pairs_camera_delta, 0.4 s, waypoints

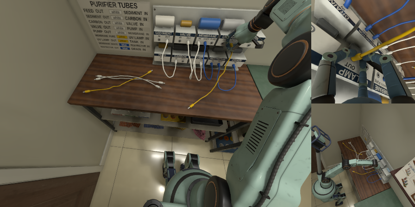R 424 -329 614, -4 6 100, -98 18 -5, 10, tips 0 -26 143, 5 2 141, -7 4 141. Base. Head 6 60. Camera 566, 0 -50 -87

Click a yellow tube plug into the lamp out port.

position x=-3 y=-2 z=+4 rotation rx=-0.4 ry=-0.2 rz=-0.1 grip=-2 thumb thumb_x=+0 thumb_y=+7 thumb_z=-4 index index_x=-1 index_y=+0 index_z=+3 middle middle_x=-6 middle_y=-7 middle_z=-3 | base forward=+0 left=+0 turn_left=+0.0 | head pan=+0.0 tilt=-0.1
